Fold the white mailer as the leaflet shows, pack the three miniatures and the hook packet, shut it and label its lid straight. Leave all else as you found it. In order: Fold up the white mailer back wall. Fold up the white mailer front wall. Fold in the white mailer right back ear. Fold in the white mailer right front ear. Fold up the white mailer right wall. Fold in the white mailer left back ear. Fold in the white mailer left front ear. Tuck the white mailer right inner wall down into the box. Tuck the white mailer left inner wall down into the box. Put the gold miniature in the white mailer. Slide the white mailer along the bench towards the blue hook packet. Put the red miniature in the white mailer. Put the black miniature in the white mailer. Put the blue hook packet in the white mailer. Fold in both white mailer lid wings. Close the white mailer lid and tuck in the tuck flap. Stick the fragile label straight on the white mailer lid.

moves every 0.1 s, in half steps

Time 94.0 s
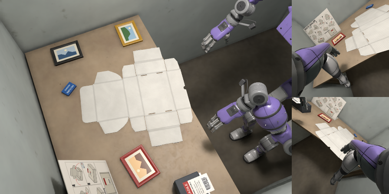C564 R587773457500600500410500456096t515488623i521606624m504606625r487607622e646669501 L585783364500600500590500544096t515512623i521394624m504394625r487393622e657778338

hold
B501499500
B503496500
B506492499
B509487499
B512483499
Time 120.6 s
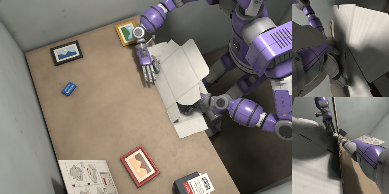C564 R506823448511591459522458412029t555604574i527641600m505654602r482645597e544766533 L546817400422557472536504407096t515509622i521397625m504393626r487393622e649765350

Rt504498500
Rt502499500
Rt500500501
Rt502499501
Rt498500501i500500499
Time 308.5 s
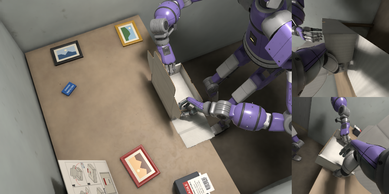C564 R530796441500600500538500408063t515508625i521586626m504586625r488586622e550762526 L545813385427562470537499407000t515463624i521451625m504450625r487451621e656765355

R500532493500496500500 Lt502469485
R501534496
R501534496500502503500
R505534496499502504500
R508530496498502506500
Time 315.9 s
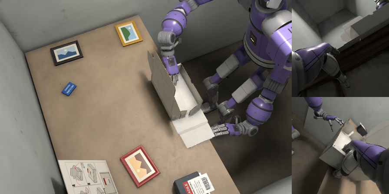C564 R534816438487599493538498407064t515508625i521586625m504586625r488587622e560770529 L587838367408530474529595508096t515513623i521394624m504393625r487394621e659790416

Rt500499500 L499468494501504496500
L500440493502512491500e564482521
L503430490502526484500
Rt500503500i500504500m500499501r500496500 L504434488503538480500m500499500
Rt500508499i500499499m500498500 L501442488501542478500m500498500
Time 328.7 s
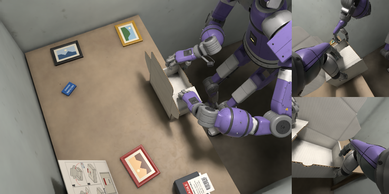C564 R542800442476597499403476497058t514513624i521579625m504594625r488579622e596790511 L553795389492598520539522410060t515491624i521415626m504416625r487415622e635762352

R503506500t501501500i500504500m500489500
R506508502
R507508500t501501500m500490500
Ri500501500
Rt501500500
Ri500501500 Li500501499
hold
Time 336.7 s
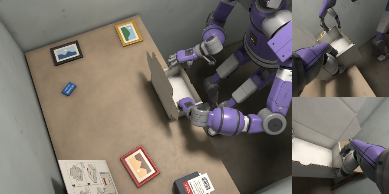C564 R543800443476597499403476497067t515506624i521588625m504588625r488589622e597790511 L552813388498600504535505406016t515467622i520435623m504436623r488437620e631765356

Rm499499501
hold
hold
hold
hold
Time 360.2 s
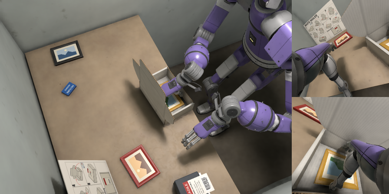C564 R529810403496600499405495470096t515476616i521617617m504618618r487619614e577784481 L560793351499600499584502555096t515537607i521370607m504370608r487370604e655762351

B507500500
B508500500
B509500500
B509500500
Rm500501499 B510500500
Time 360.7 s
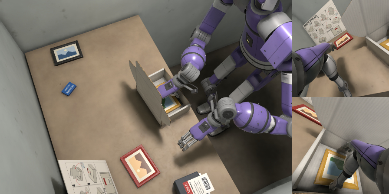C564 R525811401496600499405496470096t515476616i521617617m504618618r487619614e573784479 L556794349499600499584502555096t515537607i521370607m504370608r487370604e651762350

B510500500
Rm500502499 B510500500
Rm500502500 B509500500
B509500500
B508500500
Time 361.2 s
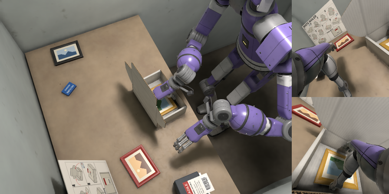C564 R520811399496600499405496470096t515476616i521617617m504619618r487619614e568784477 L551794347499600499584502555096t515537607i521370607m504370608r487370604e646762347

B507500500
B505500500
B504500500
hold
hold
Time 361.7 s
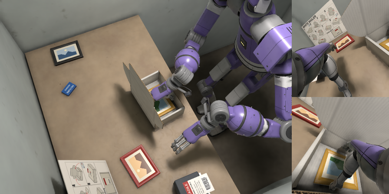C564 R518811398496600499405496470096t515476616i521617617m504619618r487619614e565784476 L549794346499600499584502555096t515537607i521370607m504370608r487370604e643762346

B501500500
B503500500
Rm500499500 B504500500
B506500499
B507500499
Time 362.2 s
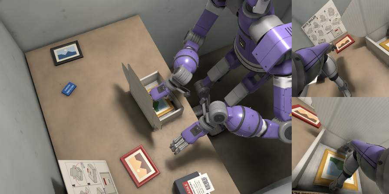C564 R516810397496600499405495470096t515476616i521617617m504618618r487619614e564784475 L547793345499600499584502555096t515537607i521370607m504370608r487370604e642762346

B508500500
B509500501
B510500500
B510500500
Rm500501499 B510500500
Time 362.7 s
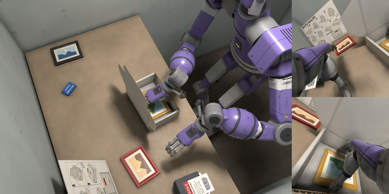C564 R511811395496600499405496470096t515476616i521617617m504618618r487619614e559784473 L543794343499600499584502555096t515537607i521370607m504370608r487370604e637762344

B510500500
Rm500502500 B510500500
Rm500502500 B509500500
B507499500
B506499500
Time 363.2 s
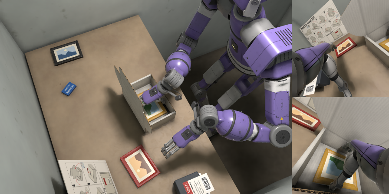C564 R507811393496600499405496470096t515476616i521617617m504619618r487619614e554784471 L538794341499600499584502555096t515537607i521370607m504370608r487370604e633762342

B505500500
B504500500
hold
hold
B501500500
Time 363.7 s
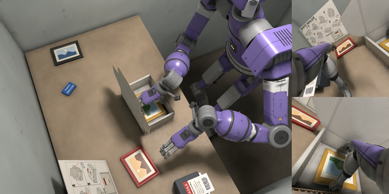C564 R506810393496600499405496470096t515476616i521617617m504619618r487619614e553784471 L537794341499600499584502555096t515537607i521370607m504370608r487370604e631762341

B503500500
Rm500499500 B505500500
B506500500
B507500500
B508500500
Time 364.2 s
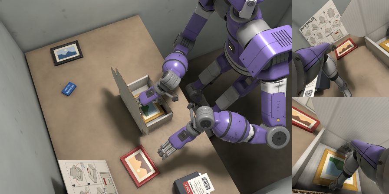C564 R503810391496600499405496470096t515476616i521617617m504617618r487619614e551784470 L534793339499600499584502555096t515537607i521370607m504370608r487370604e629762340

B509500500
B510500499
Rm500501500 B510500499
B510500500
Rm500502500 B510500501
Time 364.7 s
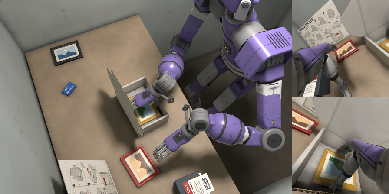C564 R498811389496600499405496470096t515476616i521617617m504618618r487619614e546784467 L530794338499600499584502555096t515537607i521370607m504370608r487370604e624762338

B510500500
Rm501501499 B509500500
B507500500
B506500500
B505500500
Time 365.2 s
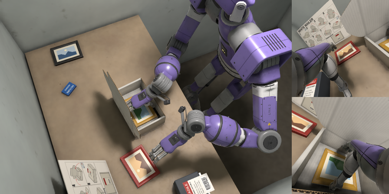C564 R494811387496600499405496470096t515476616i521617617m505618618r487619614e542784466 L525794336499600499584502555096t515537607i521370607m504370608r487370604e620762336

B503500500
hold
B501500500
Rm499502500 B502500500
Rm499500500 B503500500
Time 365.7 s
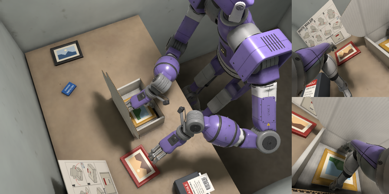C564 R493810387496600499405496470096t515476616i521617617m504619618r487619614e540784465 L525793335499600499584502555096t515537607i521370607m504370608r487370604e618762335

B505500500
B506500500
Rm500501500 B508500500
B509500500
B509500500
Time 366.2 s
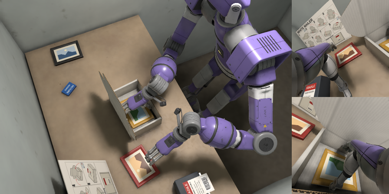C564 R489811385496600499405496470096t515476616i521617617m504618618r487619614e537784464 L521794333499600499584502555096t515537607i521370607m504370608r487370604e615762334

B509500500
B510500500
B510500500
Rm501501500 B510500500
B509499500
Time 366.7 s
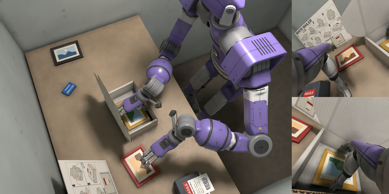C564 R484811383496600499405496470096t515476616i521617617m504618618r487619614e532784461 L516794331499600499584502555096t515537607i521370607m504370608r487370604e610762332

B508499500
Rm500501499 B507500500
B506500499
B505500499
B503500500
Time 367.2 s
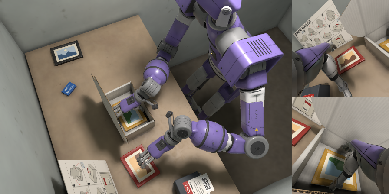C564 R481811382496600499405496470096t515476616i521617617m504618618r487619614e529784460 L512794330499600499584502555096t515537607i521370607m504370608r487370604e607762330

hold
B501500500
B502500500
B504500500
B505500500
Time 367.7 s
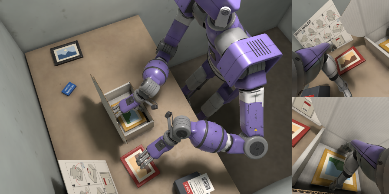C564 R480810382496600499405496470096t515476616i521617617m504618618r487619614e528784460 L511793330499600499584502555096t515537607i521370607m504370608r487370604e606762330

B507500500
B508500500
B509500500
Rm499500500 B509500500
B510500500
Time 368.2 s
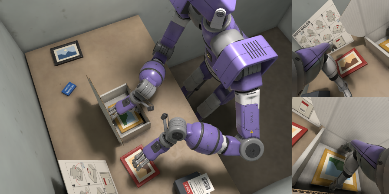C564 R476811380496600499405496470096t515476616i521617617m504618618r487619614e524784458 L507794328499600499584502555096t515537607i521370607m504370608r487370604e602762328

B510500500
Rm500501500 B510500500
B509500500
B509500500
B508500500
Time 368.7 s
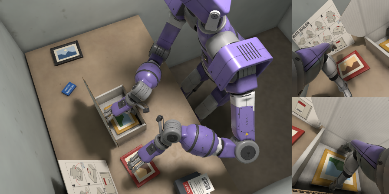C564 R471810378496600499405496470096t515476616i521617617m503618618r487619614e519784456 L502794326499600499584502555096t515537607i521370607m504370608r487370604e597762326

Rm501501500 B507500500
B506500500
B504500500
B502500500
hold
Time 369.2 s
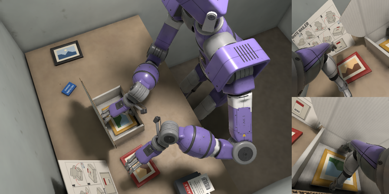C564 R469811377496600499405496470096t515476616i521617617m504618618r487619614e516784455 L500794325499600499584502555096t515537607i521370607m504370608r487370604e594762325

B502500500
B504500500
B507500500
B508500500
Rm500501499 B509500500
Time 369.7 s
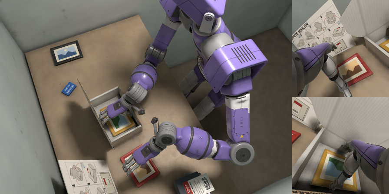C564 R466811375496600499405496470096t515476616i521617617m504618618r487619614e514784453 L497794323499600499584502555096t515537607i521370607m504370608r487370604e592762324

B508500500
B505500500
hold
hold
hold
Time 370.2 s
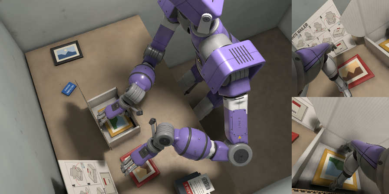C564 R464810375496600499405496470096t515476616i521617617m504619618r487619614e512784453 L496794323499600499584502555096t515537607i521370607m504370608r487370604e590762323

Rm500499500
hold
hold
hold
R495496506500484500500e481498523 L498546499t500495504i500505504m500505504r500505505
R488488513500468500500e453490547 L497586498
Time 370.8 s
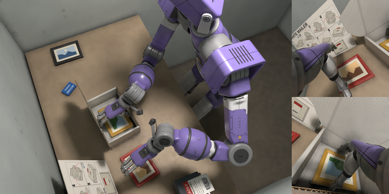C564 R464810375496600499406496465096t515476616i521617617m504618618r487619614e510783454 L496797322499600499584502555096t515536607i521371608m504371609r487371605e590763324

R486470515500470500500e450486540 L498564499t500496504i500504504m500505505
R491446508498478499500m500501500e461484519 L500520500t500497503i500503503m500503503r500503502
R496428505m500502500e454474505 Li500500501m499500500
R497424508500498500500e450468500 Lt500498501i500502501m500502501r500501501
R485452541500514500500e464480521 Lt500500499i500501501m500501501
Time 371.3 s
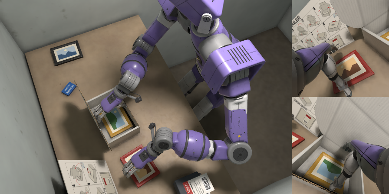C564 R462796378496600498413495450096t515476616i521617617m504619618r487619614e498778460 L495805322499600499584502555096t515530612i521376612m504376613r487376610e591765326

R470480577500528500500e485496546 Lt500498501i500503502m500502501
R466498597500534500500e500506557 Lt500493504i500506503m500503501
R467498595500534500500 Lt500501500i500501501m500501500
R464500595502532501500 Lt500502499i500498499m500499500
R461500593502528501500 Lm500498499
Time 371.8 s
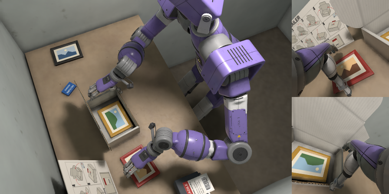C564 R455793399495600498404495474096t515476616i521617617m504619618r487619614e497778475 L495806322499600499584502555096t515528614i521380615m504378615r487376610e591765326

R458500593500526500500
R458500593501522498500e502490561
R458502591503520500500e501486563
R456502589502518501500e503486560
R456502589500518500500e505486556 L500502500
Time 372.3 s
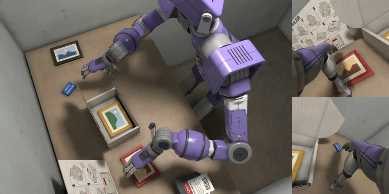C564 R442793427495600500400495498096t515476616i521617617m504619618r487619614e498776492 L495806322499600499584502555096t515529613i521378613m504377614r487376610e591765326

R455500591500518500500e507484555
R454500588500520500500e506482549
R453502587500522500500
R448508581502528501500
R441512573500536500500
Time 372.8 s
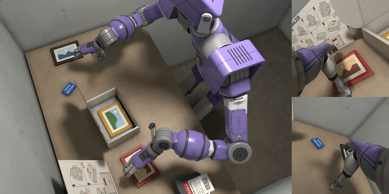C564 R429794452495600501402495519096t515476616i521617617m504619618r487619614e500772504 L495806322499600499584502555096t515529613i521378613m504377614r487376610e591765326

R436514559500542500500m500499500
R437518545500546500500
R437518538500546500500
R435518537500548500500
R435518537500548500500
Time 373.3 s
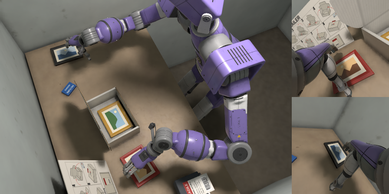C564 R411799465497600501419497558096t515476616i521617617m504618618r487619614e492771494 L495806322499600499584502555096t515529613i521378613m504377614r487376610e591765326

R437520538500546500500
R435520537500546500500
R437518535500546500500
R441516533502544501500
R443514533502540501500
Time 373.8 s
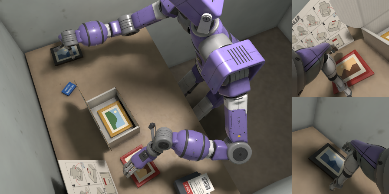C564 R396804475499600501448499585096t515476616i521617617m504618618r487619614e479761479 L495806322499600499584502555096t515529613i521378613m504377614r487376610e591765326

R462510521502528501500
R484502508
R496500499502502501500
R498498499
hold
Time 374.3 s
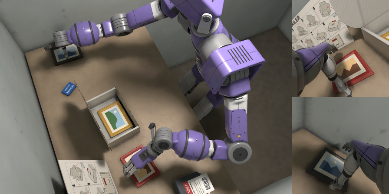C564 R390806479499600502463498593096t515476616i521617617m504618618r487619614e473754473 L495806322499600499584502555096t515529613i521378613m504377614r487376610e591765326

hold
hold
R499500502 L499498502
hold
hold
R498504499t500499499i500501499m500501499r500501499 L498504499
